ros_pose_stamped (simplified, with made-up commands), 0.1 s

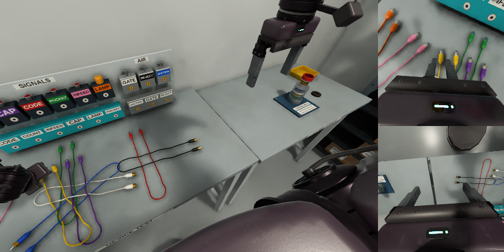R 344 -383 381, 0 0 -100, 0 100 0, 110. L 590 334 46, 60 23 -77, 37 -93 1, 23. Base. Head -28 48. Camera 124 -37 586, 59 -32 -74, -47 -88 0
right_pose: {position: {x: 0.3438, y: -0.3834, z: 0.3813}, orientation: {x: 0.000, y: -1.000, z: -0.001, w: 0.001}}
right_gripper: {position: 0.1100}
left_pose: {position: {x: 0.5899, y: 0.3338, z: 0.0461}, orientation: {x: -0.923, y: -0.177, z: -0.336, w: 0.062}}
left_gripper: {position: 0.0235}
base: {forward: 0.0000, left: 0.0000, turn_left: 0.000}
head: {pan: -0.490, tilt: 0.835}

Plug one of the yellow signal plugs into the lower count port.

right_pose: {position: {x: 0.3437, y: -0.3833, z: 0.3812}, orientation: {x: 0.000, y: -1.000, z: -0.001, w: 0.001}}
left_pose: {position: {x: 0.6034, y: 0.3383, z: 0.0293}, orientation: {x: -0.922, y: -0.181, z: -0.336, w: 0.063}}
